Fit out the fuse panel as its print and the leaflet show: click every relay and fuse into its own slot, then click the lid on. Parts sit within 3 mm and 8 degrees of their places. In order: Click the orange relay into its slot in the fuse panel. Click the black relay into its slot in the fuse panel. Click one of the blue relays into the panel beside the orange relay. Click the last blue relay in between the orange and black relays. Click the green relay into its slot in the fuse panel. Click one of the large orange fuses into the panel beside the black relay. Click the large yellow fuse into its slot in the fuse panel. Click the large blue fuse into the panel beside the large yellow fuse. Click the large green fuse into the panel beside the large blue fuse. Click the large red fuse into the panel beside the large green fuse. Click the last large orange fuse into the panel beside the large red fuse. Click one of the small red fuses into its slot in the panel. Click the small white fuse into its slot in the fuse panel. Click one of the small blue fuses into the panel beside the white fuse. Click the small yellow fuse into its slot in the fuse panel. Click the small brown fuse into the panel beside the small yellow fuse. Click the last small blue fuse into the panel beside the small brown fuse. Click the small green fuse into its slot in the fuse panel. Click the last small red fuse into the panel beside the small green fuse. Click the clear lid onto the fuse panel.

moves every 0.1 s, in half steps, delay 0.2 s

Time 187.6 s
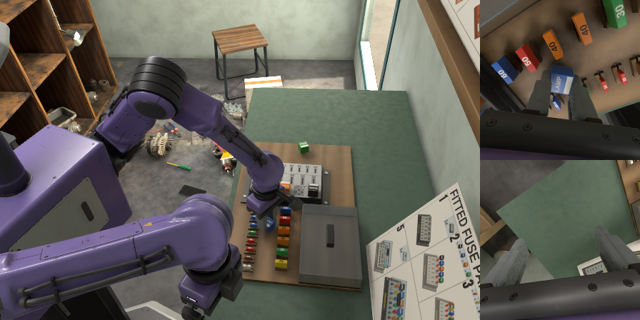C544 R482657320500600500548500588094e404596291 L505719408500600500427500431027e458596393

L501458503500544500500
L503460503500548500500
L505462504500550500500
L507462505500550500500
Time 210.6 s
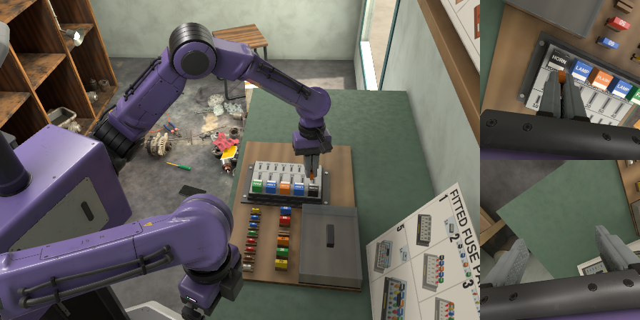C544 R482657320500600500548500588094e404596291 L538702437501598482400500497008e471598430

L511542515501522498500
L504538506
L500528500
L498516499
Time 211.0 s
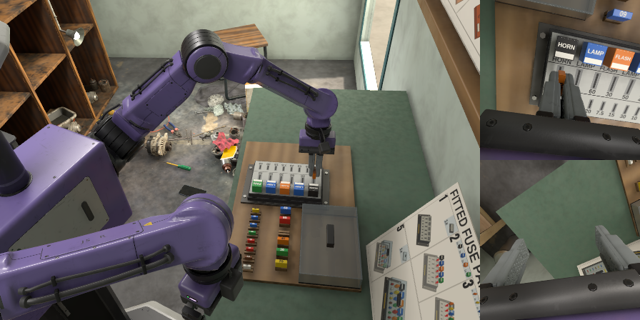C544 R482657320500600500548500588094e404596291 L541706442497598483401500516008e476605435

L498512499
L500512500
L500514500
L500512500
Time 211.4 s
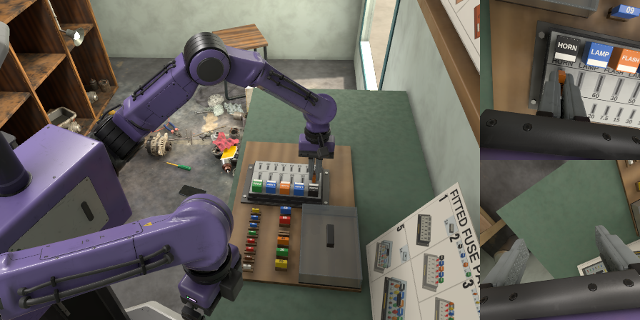C544 R482657320500600500548500588094e404596291 L541711442498598483401501517008e477606435

R500500500 L500510500
hold
hold
hold
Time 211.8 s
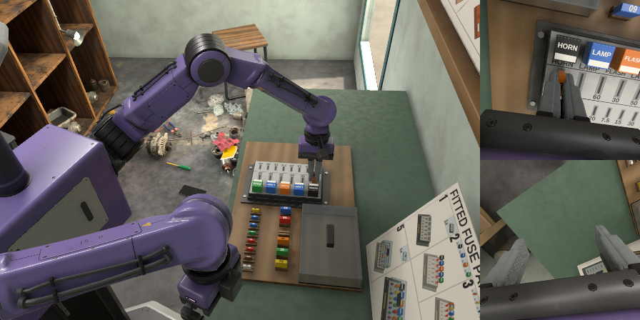C544 R482657320500600500548500588094e404596291 L541712442498599483401501517008e477607436

L500510500
L500516500
L500524500
L501528498
L501528498
hold
